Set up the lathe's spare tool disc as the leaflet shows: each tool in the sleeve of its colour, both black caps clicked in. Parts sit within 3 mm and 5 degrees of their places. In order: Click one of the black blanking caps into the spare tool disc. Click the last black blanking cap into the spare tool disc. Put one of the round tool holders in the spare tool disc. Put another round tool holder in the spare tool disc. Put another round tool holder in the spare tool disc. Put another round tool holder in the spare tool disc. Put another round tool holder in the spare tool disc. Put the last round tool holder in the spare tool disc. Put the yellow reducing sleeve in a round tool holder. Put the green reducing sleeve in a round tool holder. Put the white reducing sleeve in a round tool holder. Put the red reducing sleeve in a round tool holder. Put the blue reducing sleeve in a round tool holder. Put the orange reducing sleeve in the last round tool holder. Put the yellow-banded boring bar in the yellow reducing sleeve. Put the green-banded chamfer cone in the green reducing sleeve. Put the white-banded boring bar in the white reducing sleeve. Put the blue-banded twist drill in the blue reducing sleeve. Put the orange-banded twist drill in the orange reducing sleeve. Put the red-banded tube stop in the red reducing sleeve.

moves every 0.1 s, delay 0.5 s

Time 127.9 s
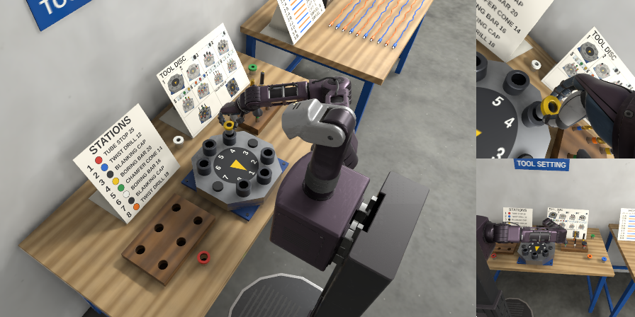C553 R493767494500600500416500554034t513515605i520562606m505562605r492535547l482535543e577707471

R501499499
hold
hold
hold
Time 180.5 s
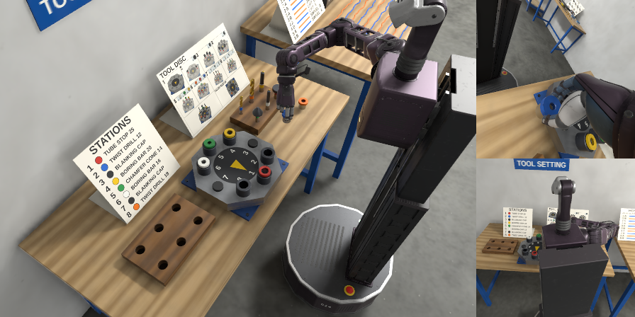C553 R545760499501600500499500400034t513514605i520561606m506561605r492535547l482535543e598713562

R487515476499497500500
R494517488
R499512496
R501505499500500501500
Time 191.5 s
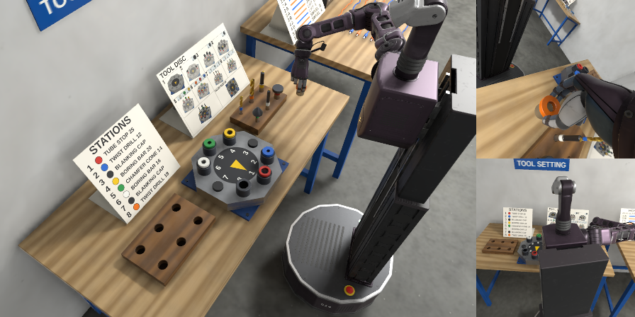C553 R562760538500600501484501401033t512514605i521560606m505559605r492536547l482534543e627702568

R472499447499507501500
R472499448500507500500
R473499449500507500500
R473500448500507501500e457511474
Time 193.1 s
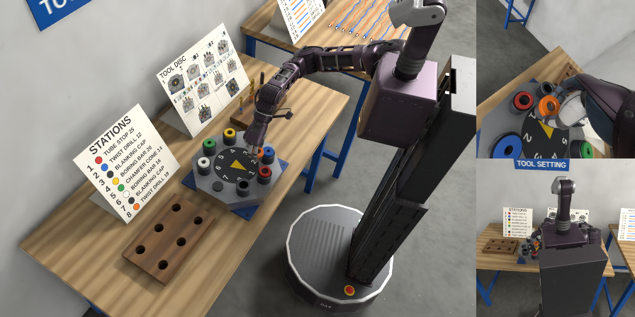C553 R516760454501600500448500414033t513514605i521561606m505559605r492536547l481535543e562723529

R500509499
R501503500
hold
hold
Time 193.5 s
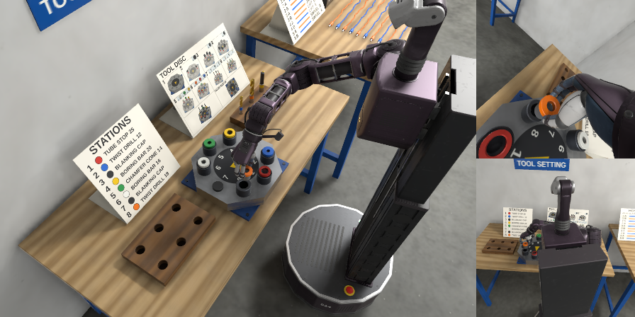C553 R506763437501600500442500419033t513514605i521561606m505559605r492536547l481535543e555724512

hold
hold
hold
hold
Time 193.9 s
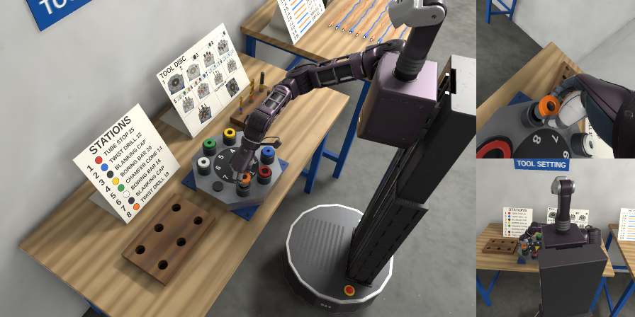C553 R505767435500600500440500420033t513514605i521561606m505559605r492536547l481535543e556726509

R502499499
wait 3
R501501500
R500503500t502528492i497484495
R500505501e499498501
R500505500e499499500
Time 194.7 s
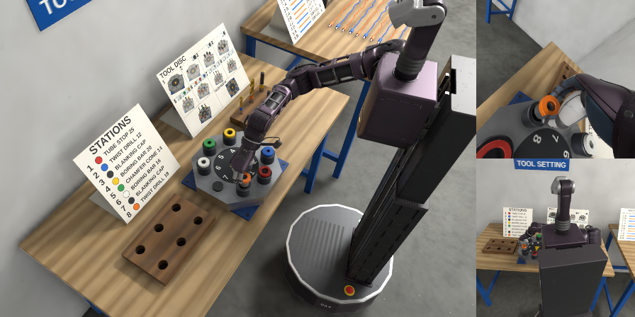C553 R506767435500600500440500420033t513514605i521561606m505559605r492536547l481535543e556727510

R500505500
R501505499
R501505499
R501505499
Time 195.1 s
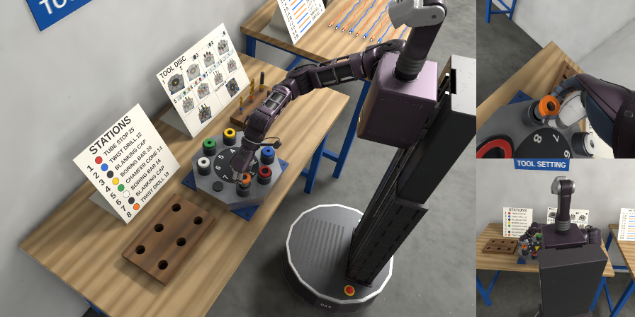C553 R505768435500600500440500420033t513514605i520561606m505559605r492536547l481535543e556727510

R501505499
R501505499
R501505500t501527493i499485496
R501505500
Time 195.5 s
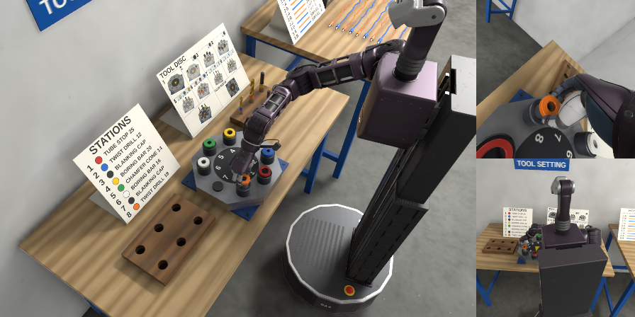C553 R505771436500600500440500420033t513514605i519561605m505559605r492536547l481535543e556727510

R501505500
R501505499
R501505499t502528492
R501505499
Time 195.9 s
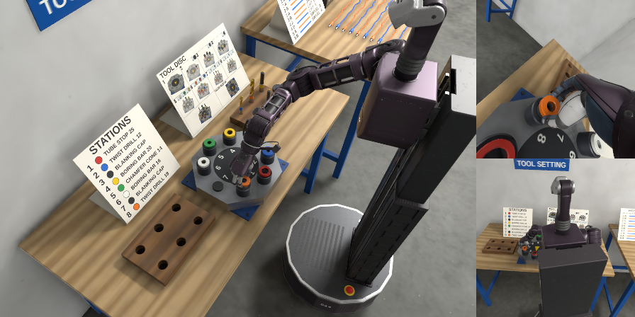C553 R505773435500600500440500420033t513514605i519561605m505559605r492536547l481535543e557728509

R501505499
R501505499
R501506500
R501508500
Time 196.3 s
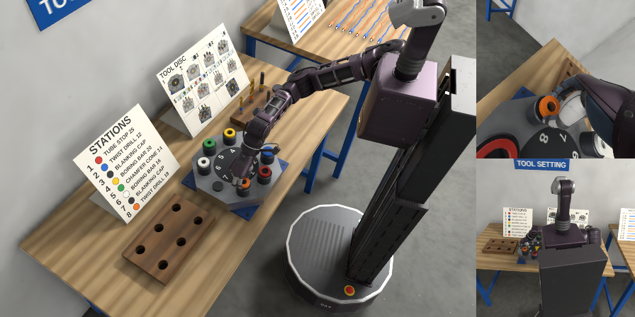C553 R505776436500600500440500420033t512514605i520560606m505559605r492536547l481535543e557729509

R500499499
R501499500
hold
Rt504528493m500488496
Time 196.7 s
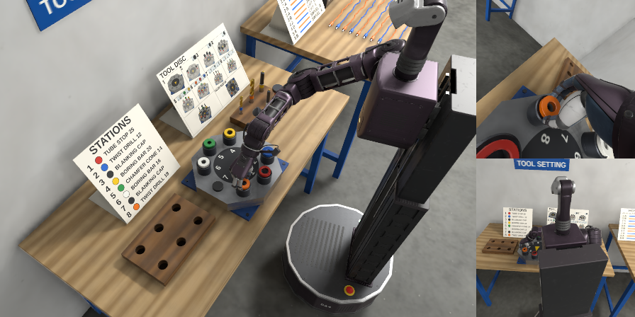C553 R505777435499600499440499420033t511513605i520560605m505559605r492536547l481535543e558730508

hold
hold
Rt502518497i499491498m500493498
R501497500t500503500i500498500m500499500
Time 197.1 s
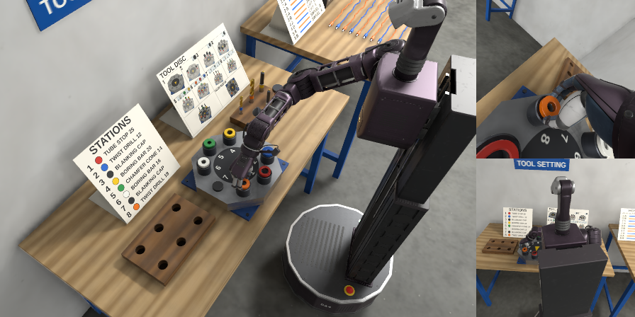C553 R505777435500600500440500420033t511513604i520560605m505559605r492536547l481535543e558730508

R501492500t500498500i500502500m500502500
R501485500t500496500i500504500m500503500
R502473503500501500500t500494499i500507499m500508499r500499501l500499501
R503465509500503500500t501491500i500512500m500513500r500500503l501498502
R504463521500505500500t501494500i500509500r500499504l501497503
R505469534501506499500t501498500m500506500r500497504l501499504
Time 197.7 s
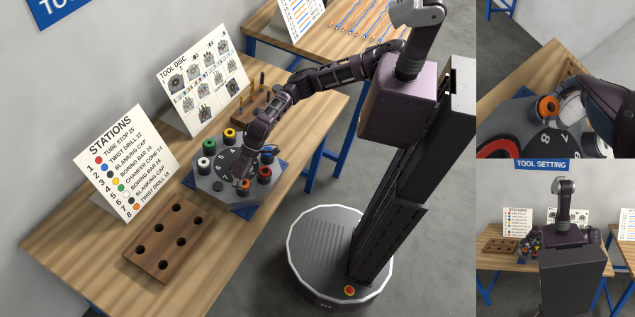C553 R505777436500600500440500420035t511513605i520561606m505560606r492536547l481535543e558730508

R507477546500506499500r500498504
R508485553500506500500r500499504l500500503
R509492556500507500500
R509496557500507500500e526492544
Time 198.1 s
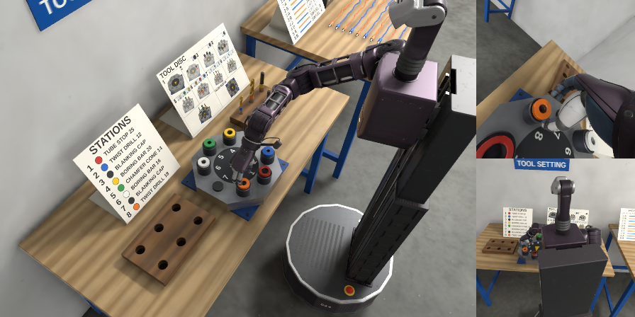C553 R506767437500600500439500421049t511507604i520568605m505568605r492536548l481534543e556726512

R509499557501507499500r500500501l500500502e529493541
R509500557501506499500e531493538
R510500556500506499500e533493535
R509500556500507500500
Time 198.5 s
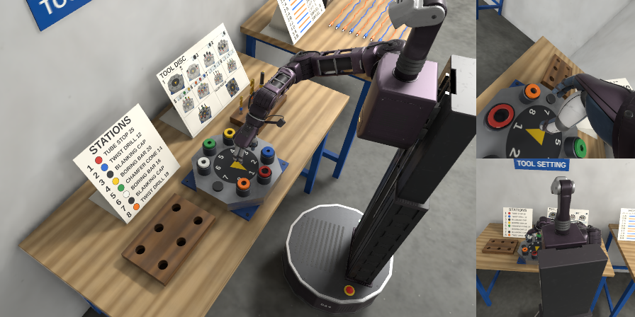C553 R508757455500600500432500427056t512505604i520573605m505574605r492534553l482533548e561723527

R509500556500507500500
R509500556501506500500
R509499556501506500500
R509500555500507499500
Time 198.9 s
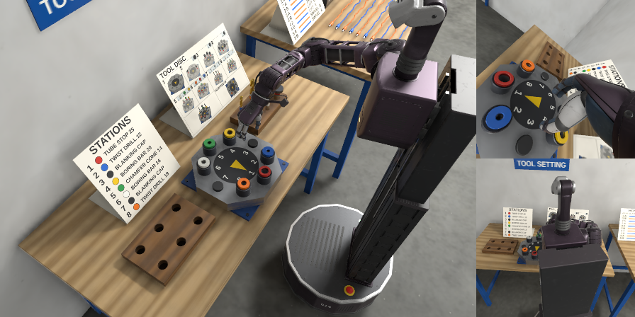C553 R512756478500600500425500434056t512505604i520573605m505574605r492534555l482533550e573720544

R509500557500507499500
R509500556500507500500
R508499556501507500500
R509500557501507500500
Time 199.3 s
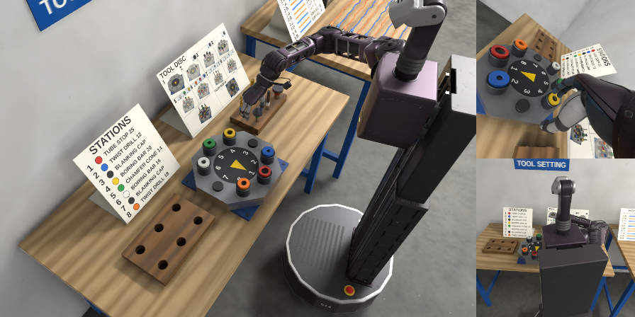C553 R516756502500600500419500441056t512505604i520573605m505574605r492534555l482533550e587717556

R509499557500506500500
R509500556500506500500
R508500556501507500500e513490505
R508501554501507500500
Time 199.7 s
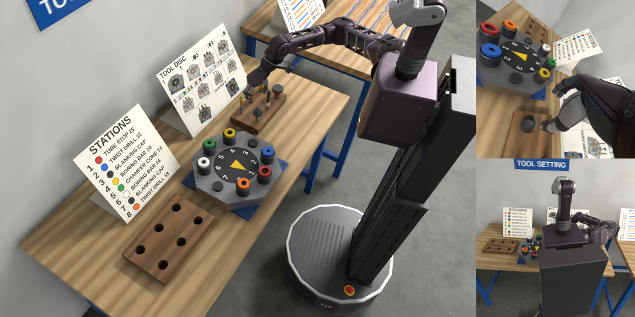C553 R520756526500600500414500449056t512505604i520573605m505574605r492534555l482533550e600713563

R508505549501506500500
R507511540500505500500
R504516526500504500500
R502517512501503500500
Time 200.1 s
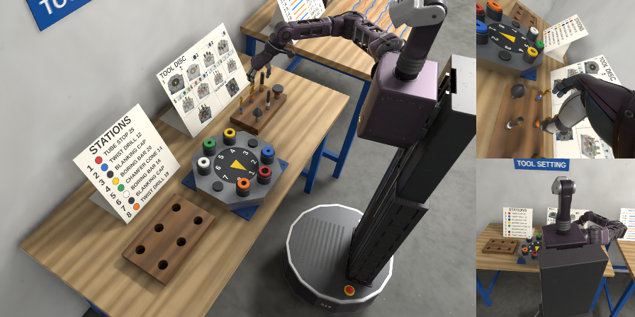C553 R523756550500600500410500457056t512505604i520573605m505574605r492534555l482533550e609709566

R500512503
R500506500
hold
hold
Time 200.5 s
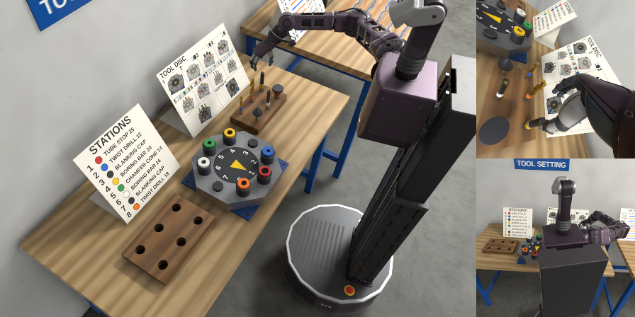C553 R527759570500600500406500465056t512505604i520573605m505574605r492534555l482533550e612708567

hold
hold
hold
R500498498
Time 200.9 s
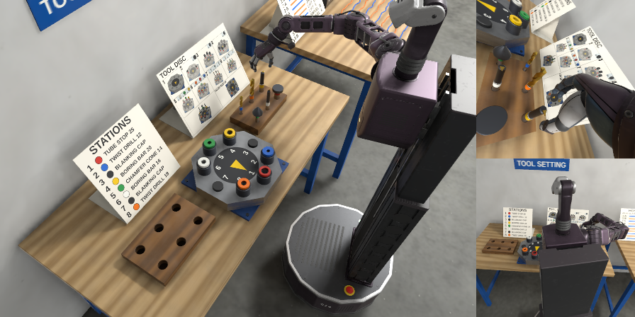C553 R527764574500600500405500467056t512505604i520573605m505574605r492534555l482533550e611710566

hold
R500499498
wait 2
R501507498t500511500i500490500m500489500
R501515498t500508500i499497500m500497500l500500499
R501523498t500504500i500497500m500497500l501500500
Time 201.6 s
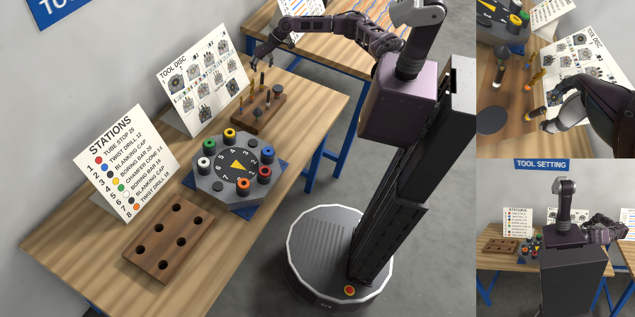C553 R527764574500600500405500467056t512505604i520573605m505574605r492534555l482533550e611710566

R501526499t500504500i500496500m500496500
R500523499500500500500t500505500i500496500m500496500
R500517499t501515498i499492499m500492498r500500498l500500498
R500509498t500503500i500497500m500498500r499500500l499500500
Rt501510498i500493499m500493499r500500499l500500499
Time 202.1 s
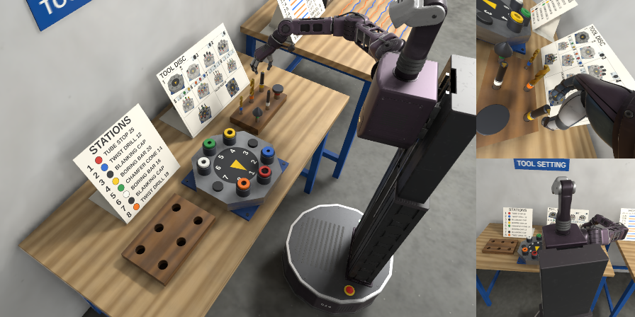C553 R527768573500600500405500467043t512512604i520568605m505568605r492534555l482533550e611711566

Rt500494501i501501500m500501501r500500501l500500501
Ri500502500
hold
Rt500511500i500489500m500488500
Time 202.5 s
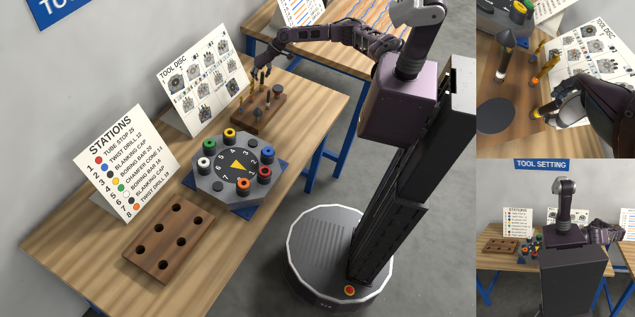C553 R527777573500600500405500467029t513521604i519562605m505563604r492534555l482533549e609715564

Ri500489500m500488500
Rt500512500i500488500m500488500
Rt500503499i499500500m500500499
Rt501510497i499497499m500496498r500500498l500500498
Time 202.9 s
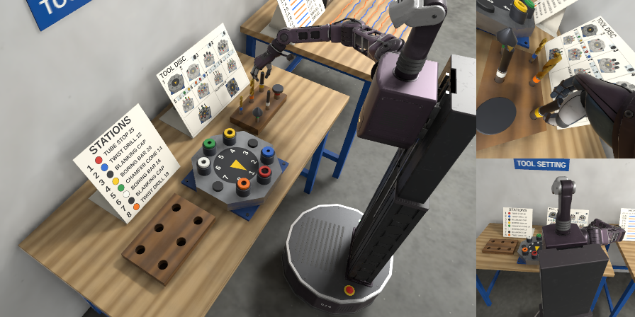C553 R527777573500600500405500467032t513517604i520562605m505562605r492534555l482533550e609716564

Rt501517493i499494497m499494496
R500495499i499492497m499492497r500500497l501500498
R500487499t501516494i499491497m499491496l501501498
R500478499t501514495i498490497r500500498
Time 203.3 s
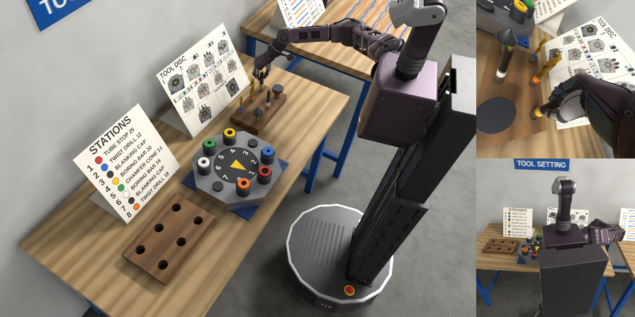C553 R527777573500600500405500467012t513527605i520552606m506551606r492534555l482533550e609716564

R501472498m500492497r500500498l500500498
R501467498r500500498l500500498
R500464499
R500460499t501515494i499491497m500493497r500500498l500500498e503482505
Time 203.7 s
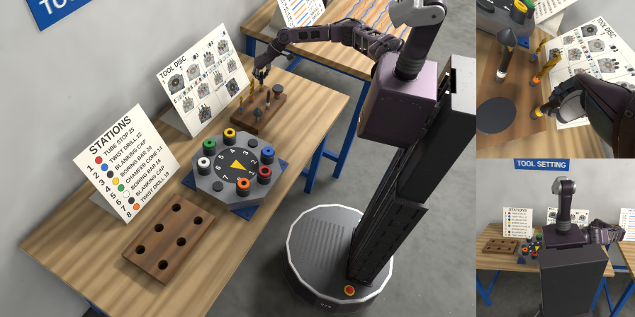C553 R527776573500600500405500467009t513530604i520552605m505551605r492534553l482533548e609716564

R500452499
R500447497
R499444496r500501499l500501499
R497447489
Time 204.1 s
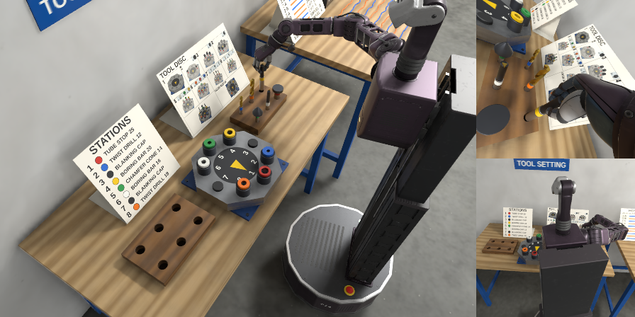C553 R527765573500600500405500467009t513529604i519552605m505550605r492534551l482533545e611711566

R493453480
R487463468
R483472458r500501499l500501499
R480481451
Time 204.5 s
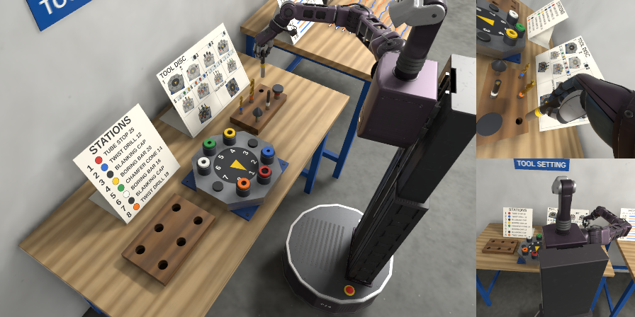C553 R527746573500600500405500467009t513529604i520552605m505550605r492533549l482533544e613704568

R479488449e477497495
R479493448
R479496448
R479498446
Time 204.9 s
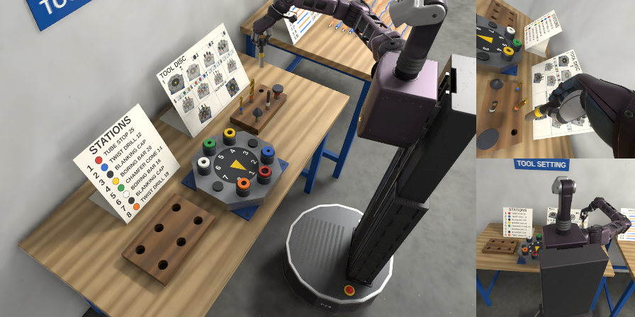C553 R523729564500600500405500467009t513529604i520552605m505550605r492534548l482534543e610699568

R479498446e468496487
R479499446e467492485
R479500447e466494482
R480503448
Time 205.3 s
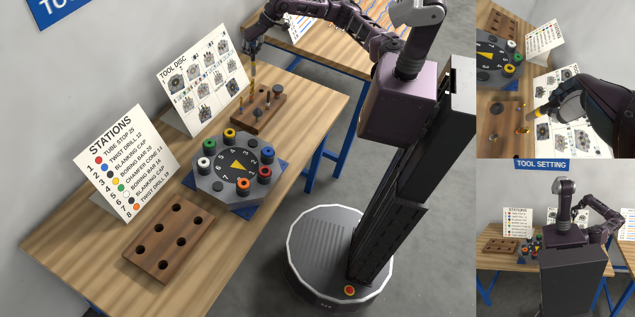C553 R514725544500600500405500468009t513529604i520552605m505550605r492535547l482535543e600698566

R480507448
R481514452
R483522456
R487530464
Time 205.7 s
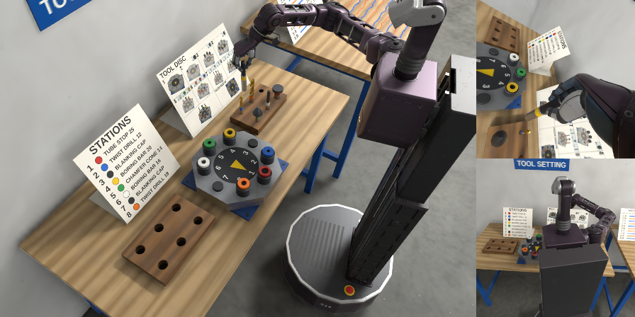C553 R505725522500600500405500467009t513529604i520552605m505550605r492535547l482535543e586697561

R492536476
R497535487
R500527495
R501517498
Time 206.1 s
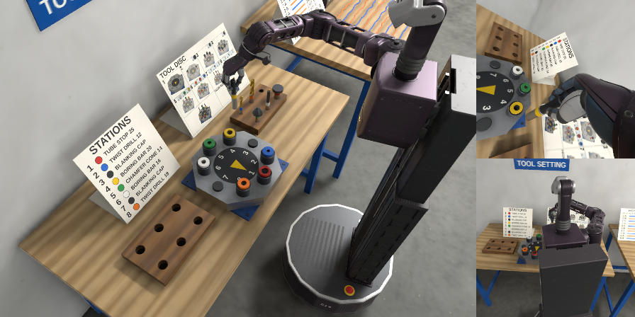C553 R496729503500600500405501467009t513529604i520552605m505550605r492535547l482535543e572699551

R501509499
hold
hold
hold
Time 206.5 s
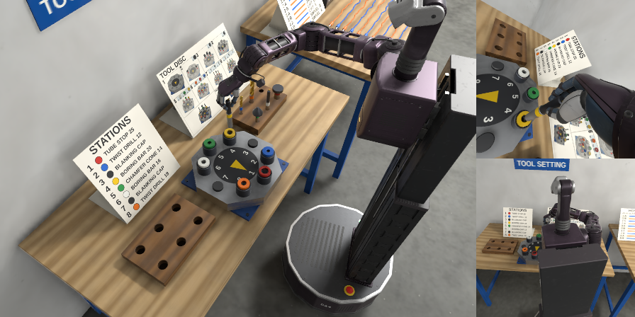C553 R493743494500600500405500468009t513529604i520552605m505550605r492535547l482535542e567706544

R501500499500500501500t501515495i498490496m500494497r499501499
R502502499500500503500
R503504500499500504500
R504504500499500504500e507503506
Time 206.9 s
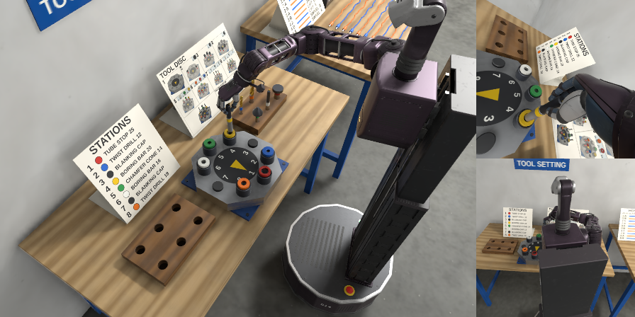C553 R493747494500600500405500467009t513529604i520552605m505550605r492535547l482535542e567709544

R503504500499500503500e505503504
R502504499e503502502
R501504499e502502501
R501504499e501502500
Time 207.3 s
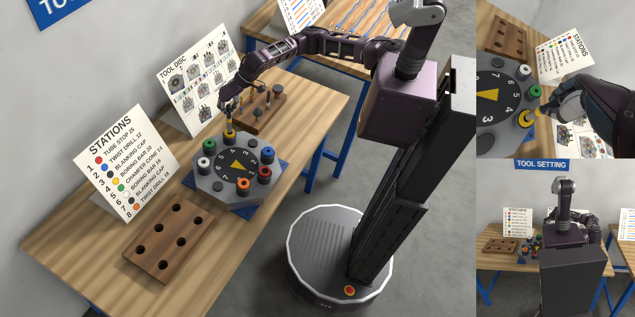C553 R493748494498600500406498467009t512529604i520551605m505550605r491536547l482535542e568710544

R501505499e501503500
R501505498e501503500
R501505498e501503500
R501504498e500502499
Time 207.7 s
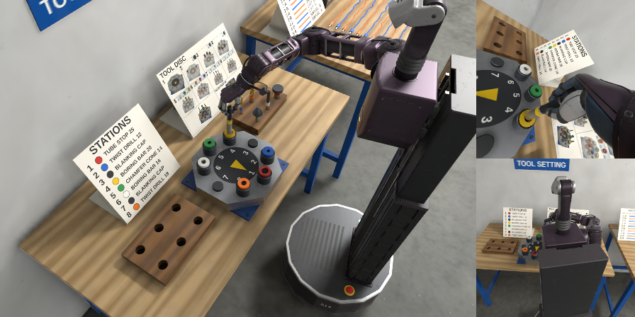C553 R494750494494600498406494467009t512529604i520551605m505550605r491536547l482535542e570712545

R500504499
R500505499
R501505499
R501504498
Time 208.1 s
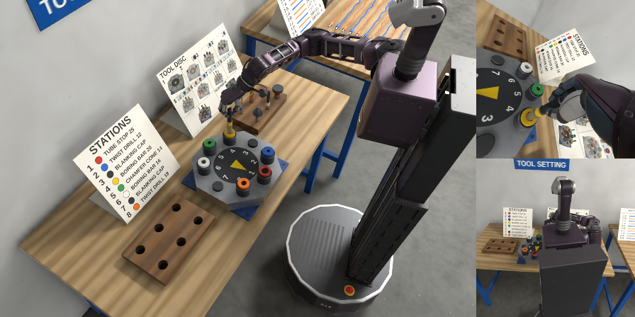C553 R494753494495600499406494467009t512529604i520551605m505550605r491536547l482535542e570713545

R501504499
R501505499
R501505499
R501505498
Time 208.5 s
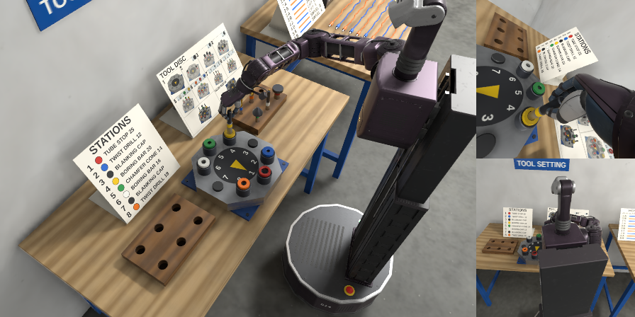C553 R494756494495600499406494467009t512529604i520551605m505550605r491536547l482535542e570714545

R501504498
R501504499
R500504499
R500505499
